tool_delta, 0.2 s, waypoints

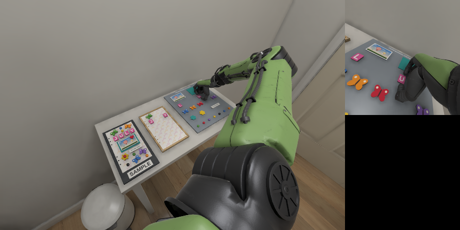R 156 568 648, -15 98 -10, -55 0 83, 18, tips 17 24 107, 17 70 108, 6 43 74, -10 40 66. Base. Head -51 48. Camera 565, 0 75 67, 100 0 0

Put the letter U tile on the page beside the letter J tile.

R500500500500500500493t500505500i500495500m500500500r500500500 B500500500 E501500
